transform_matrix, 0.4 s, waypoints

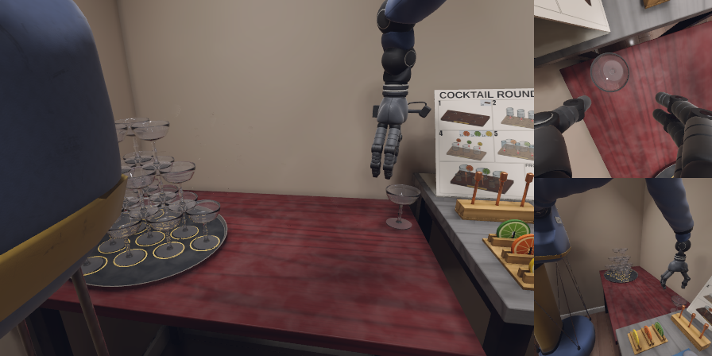R 845 -459 187, -1 0 -100, -94 34 1, 104, tips 0 -64 176, 15 62 178, -15 63 178. Camera -13 -315 446, 92 20 -34, 21 -98 -3
matrix: -0.340 -0.940 -0.009 0.845 -0.940 0.340 0.003 -0.459 0.001 0.009 -1.000 0.187; gripper: 0.104; thumb: 0.000 -0.064 0.176; index: 0.015 0.062 0.178; middle: -0.015 0.063 0.178

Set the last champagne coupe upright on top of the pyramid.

matrix: -0.386 -0.923 0.001 0.860 -0.923 0.385 -0.006 -0.507 0.005 -0.003 -1.000 0.142; thumb: 0.000 -0.063 0.176; index: 0.015 0.063 0.178; middle: -0.015 0.062 0.178
